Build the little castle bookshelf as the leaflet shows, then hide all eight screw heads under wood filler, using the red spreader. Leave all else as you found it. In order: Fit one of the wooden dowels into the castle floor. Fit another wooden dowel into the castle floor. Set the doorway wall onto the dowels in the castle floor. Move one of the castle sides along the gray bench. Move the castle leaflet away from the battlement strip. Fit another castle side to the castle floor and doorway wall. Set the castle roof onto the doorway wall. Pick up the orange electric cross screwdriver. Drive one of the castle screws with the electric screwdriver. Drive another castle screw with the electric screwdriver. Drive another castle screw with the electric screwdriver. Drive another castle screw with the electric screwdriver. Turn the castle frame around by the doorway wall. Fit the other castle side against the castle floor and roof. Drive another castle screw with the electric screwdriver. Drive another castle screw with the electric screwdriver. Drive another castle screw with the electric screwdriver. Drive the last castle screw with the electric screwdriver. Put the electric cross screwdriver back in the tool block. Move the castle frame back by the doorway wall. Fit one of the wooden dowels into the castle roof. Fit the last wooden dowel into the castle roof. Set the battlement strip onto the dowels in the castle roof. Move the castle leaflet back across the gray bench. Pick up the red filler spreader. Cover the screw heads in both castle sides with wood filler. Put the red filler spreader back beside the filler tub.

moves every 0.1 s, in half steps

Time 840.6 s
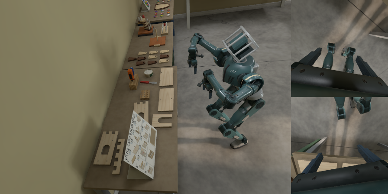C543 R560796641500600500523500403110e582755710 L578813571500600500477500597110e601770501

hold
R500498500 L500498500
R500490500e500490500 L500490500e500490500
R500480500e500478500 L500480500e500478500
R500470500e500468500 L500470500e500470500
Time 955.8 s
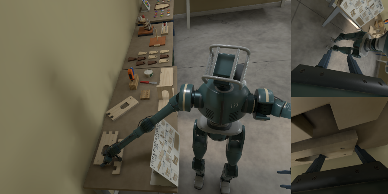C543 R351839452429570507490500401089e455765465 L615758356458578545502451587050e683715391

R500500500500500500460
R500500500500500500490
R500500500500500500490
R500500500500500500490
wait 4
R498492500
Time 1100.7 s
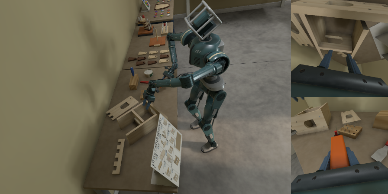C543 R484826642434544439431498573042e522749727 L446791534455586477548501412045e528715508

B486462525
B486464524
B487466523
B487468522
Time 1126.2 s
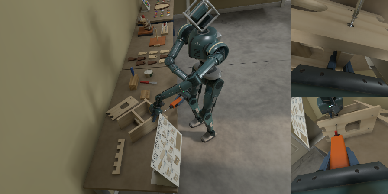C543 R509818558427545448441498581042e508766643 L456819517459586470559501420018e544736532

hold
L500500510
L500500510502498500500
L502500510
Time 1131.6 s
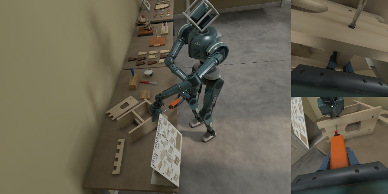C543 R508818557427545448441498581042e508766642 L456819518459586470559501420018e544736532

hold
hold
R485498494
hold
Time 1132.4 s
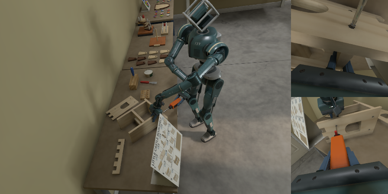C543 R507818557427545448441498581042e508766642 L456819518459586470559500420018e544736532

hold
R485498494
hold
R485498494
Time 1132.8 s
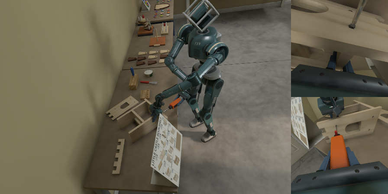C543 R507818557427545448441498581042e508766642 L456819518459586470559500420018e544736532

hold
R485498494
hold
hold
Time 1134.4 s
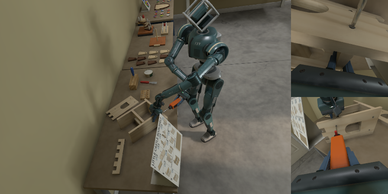C543 R507818557427545448441498581042e508766642 L456819518459586470559500420018e544736533

hold
R485498494
hold
R485498494
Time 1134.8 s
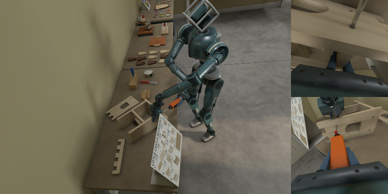C543 R507818557427545448441498581042e508766642 L456819518459586470559500420018e544736533

hold
R485498494
hold
R485498494
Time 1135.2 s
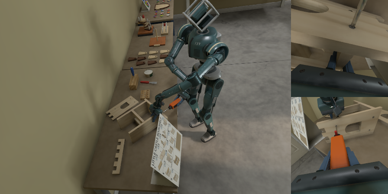C543 R507818556427545448441497581042e508766642 L456819518459586470559500420018e544736533

hold
R485498492
hold
hold
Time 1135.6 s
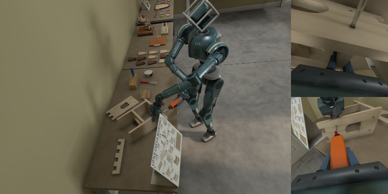C543 R507818556427545448441497581042e508766642 L456819518459586470559500420018e544736533

R483498495
hold
hold
hold
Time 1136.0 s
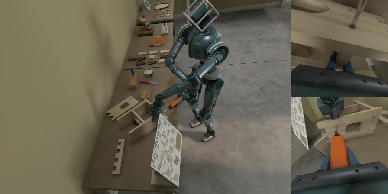C543 R506818556427545448441497581042e508766642 L456819517459586470559500420018e544736533

hold
hold
hold
hold
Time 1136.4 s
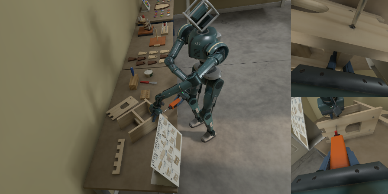C543 R506818556427545448441497581042e508766642 L456819518459586470559500419018e544736533

hold
hold
hold
hold
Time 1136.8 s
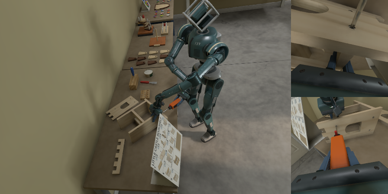C543 R506818556427545448441497581042e508766642 L456819518459586470559500419018e544736533

hold
hold
hold
hold
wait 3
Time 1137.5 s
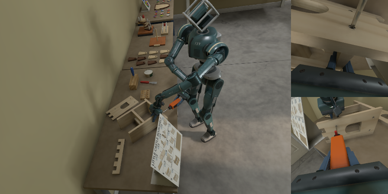C543 R506818556427545448441497581042e508766642 L456819518459586470559500419018e544736533

R483498493
hold
hold
hold
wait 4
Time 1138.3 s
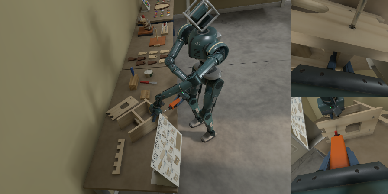C543 R506818556427545448441497581042e508766642 L456819518459586470559500419018e544736533

hold
hold
hold
hold
hold
hold
R483498495
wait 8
R483498493
hold
hold
hold
hold
hold
hold
R485498494
R487498496 L507502507
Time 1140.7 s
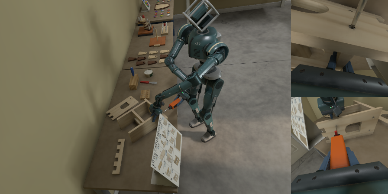C543 R506818556427545448441497581042e508766642 L456819518459586470559500419018e544736533

R490498500 L505500505
R496498503 L503500506
R506498509 L503500504
R515498516 L501498504
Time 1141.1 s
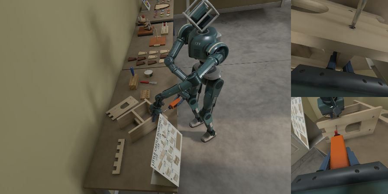C543 R507818557428545448441498580042e507766643 L456819518459586470559500419018e544736532

R519498517
R518498511
hold
hold
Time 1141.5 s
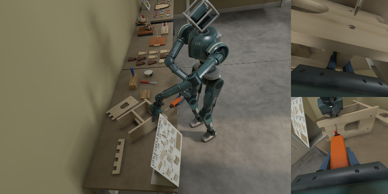C543 R510818559427545448441498581042e507767643 L456819518459586470559500419018e544736533

hold
R518498513500500498500
R531498525499502496500e504516511
R518498523498510486500e505526519
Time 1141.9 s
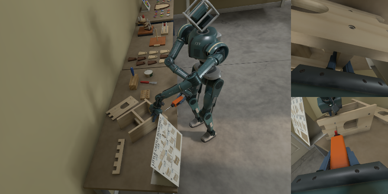C543 R514818563428547449442500582042e508768644 L456819518459586470559500419018e544736533

R496496515494518479500e501522520
R486494511493520473500
R480492512493520471500
R476490514495522470500
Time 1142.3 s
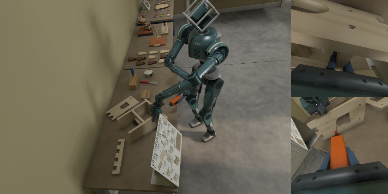C543 R510817565432560458457514589042e507771648 L456819518459586470559500419018e544736533

R473486519495522472500
R468482524493520473500
R460478529493520473500
R453474534495522472500
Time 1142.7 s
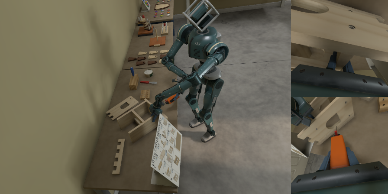C543 R503813570440572465476525594042e502771655 L456819518459586470559500419018e544736533

R448470539495522472500
R443466544495522470500e457480548
R439462549495522470500e456476552
R434458552493522473500
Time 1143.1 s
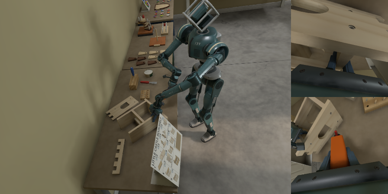C543 R490806580453583471498532595042e494768665 L456819518459586470559500419018e544736532

R430458556493520473500
R429458559495520472500
R429458559495520472500
R427458561495520472500
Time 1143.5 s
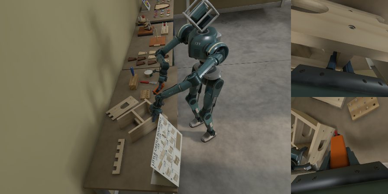C543 R475797592468591474519534592042e488765678 L456819518459586470559500419018e544736532

R427460561495522472500
R429462559495522472500
R433464558495522472500
R437468557495520472500
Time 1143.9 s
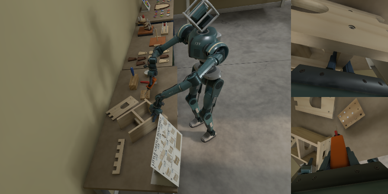C543 R460789605484595474541530586042e484761688 L456819518459586470559500419018e544736532

R442472554495520472500
R446476550495522470500
R451482547495522470500
R456488542495522472500
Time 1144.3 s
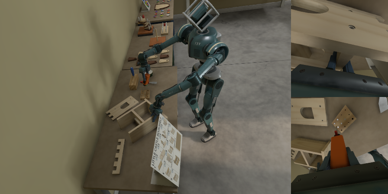C543 R448785615501596471560522577042e483758693 L456819518459586470559500419018e544736532

R460492539495522472500
R466496536495522472500
R471498531495520472500
R474502529495520472500
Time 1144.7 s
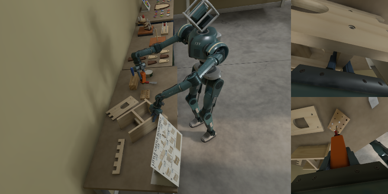C543 R441785623516593467575510566042e482756693 L456819518459586470559500419018e544736532

R478502524496518474500
R485502517497514482500
R491500510498510488500
R497500505
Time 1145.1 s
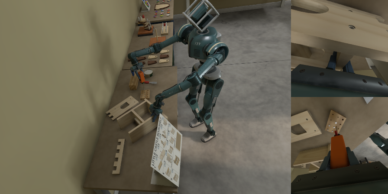C543 R438785626524590463581502558042e481754692 L456819518459586470559500419018e544736532

R498498502
R500498502500500500500
hold
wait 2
R498516500502500502500
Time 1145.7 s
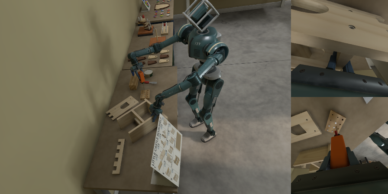C543 R438785626525590463581502558042e481754692 L456819518459586470559500419018e544736532

R496532501505500503500
R498532500505500503500
R500518500
R500506500
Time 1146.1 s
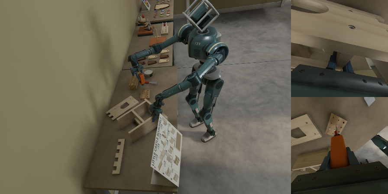C543 R437791626523591465581502558042e482756692 L456819518459586470559500419018e544736532

hold
hold
R502498502
R502500502
R500506502
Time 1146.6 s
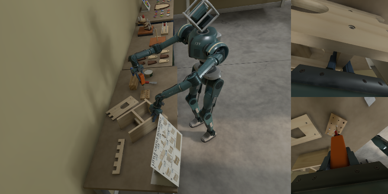C543 R438792626523591465581502558042e482757692 L456819518459586470559500419018e544736533

R500508502
R500508502
R500506500
R500504500 L500498502502500500500
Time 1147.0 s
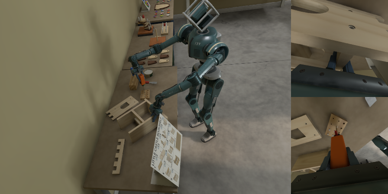C543 R437794626523591465581502558042e482757692 L456819518459586470559500419018e544736532

hold
hold
hold
R500488502
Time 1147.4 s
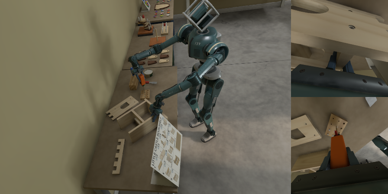C543 R438794626523591465581502558042e482757692 L456819518459586470559500419018e544736533

R500478502
R500464500
R500456500
R500460500
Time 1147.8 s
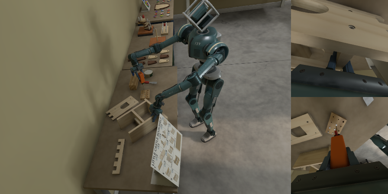C543 R438787626523591465581502558042e481755692 L456819518459586470559500419018e544736533

R500474502
R500486500
hold
hold
hold
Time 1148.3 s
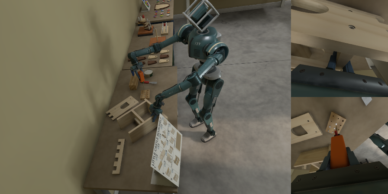C543 R438785626523591465581502558042e481754692 L456819518459586470559500419018e544736533

R500508502
R500520502
R500528502
R500528500
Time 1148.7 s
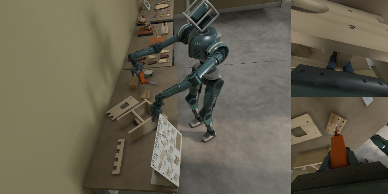C543 R438788626523591465581502558042e482755692 L456819518459586470559500419018e544736532

R500520500
R500510502
R500502500
R500500500
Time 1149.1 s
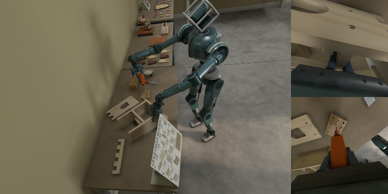C543 R438792626523591465581502558042e482757692 L456819518459586470559500419018e544736533

hold
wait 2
R500500502
R500504500
R500508500
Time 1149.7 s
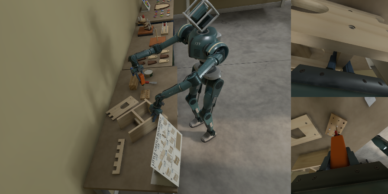C543 R437793626523591465581502558042e482757692 L456819518459586470559500419018e544736533

R500508500
R500508502
hold
hold
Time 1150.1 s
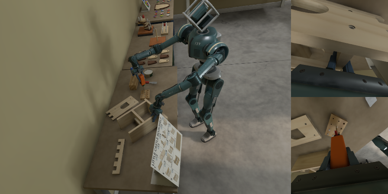C543 R437794626523591465581502558042e483758692 L456819518459586470559500419018e544736533

hold
R500488500
R500478500
R500464500
R500456502
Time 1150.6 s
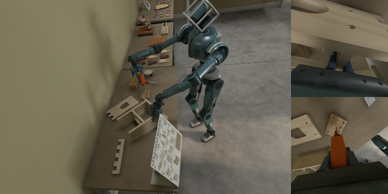C543 R438791626523591465581502558042e482756692 L456819518459586470559500419018e544736533

R500460502
R500474502
R500486500
hold
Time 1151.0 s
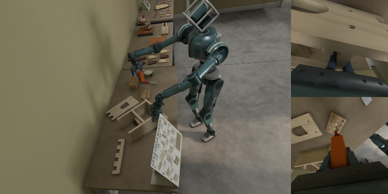C543 R438785626523591465581502558042e481754692 L456819518459586470559500419018e544736533

hold
hold
R500508500
R500520500
R500528500
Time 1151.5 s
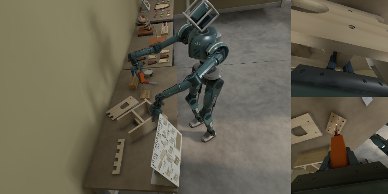C543 R438787626523591465581502558042e481755692 L456819518459586470559500419018e544736533

R500528500
R500522500
R500512502
hold
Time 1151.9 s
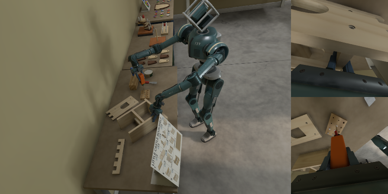C543 R437792626523591465581502558042e482757692 L456819518459586470559500419018e544736533

hold
hold
R502498500
R502500498
R502504498
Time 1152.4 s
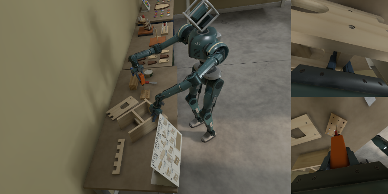C543 R438792626523591465581502558042e482757692 L456819518459586470559500419018e544736533

R500508500
R500510502
R500508502
hold
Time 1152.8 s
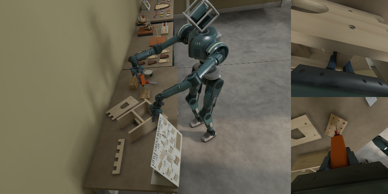C543 R438794626523591465581502558042e483758692 L456819518459586470559500419018e544736533

hold
hold
R502488500
R502478498
R500464500
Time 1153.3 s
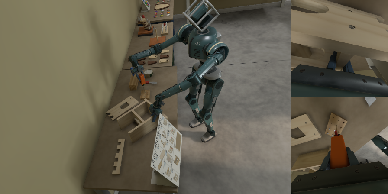C543 R438792626523591465581502558042e482757692 L456819518459586470559500419018e544736533

R500456500
R498460502
R500474502
R500488502
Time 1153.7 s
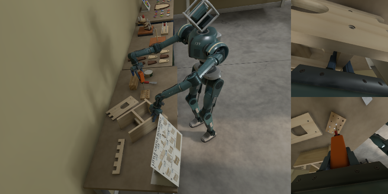C543 R438785626523591465581502558042e481754691 L456819518459586470559500419018e544736533

hold
hold
hold
R500506500
R500518500
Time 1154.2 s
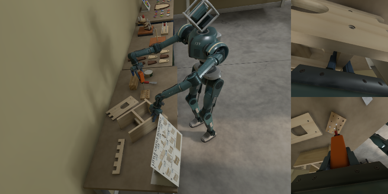C543 R438786626523591465581502558042e481754691 L456819518459586470559500419018e544736533

R500528502
R500528502
R500522502
R500510500
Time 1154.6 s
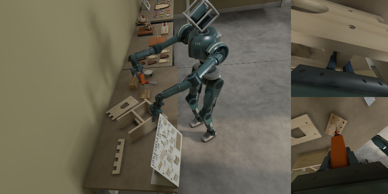C543 R438792626523591465581502558042e482757692 L456819518459586470559500419018e544736533

R500504500
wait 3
R500498502
R500500502
R500504502
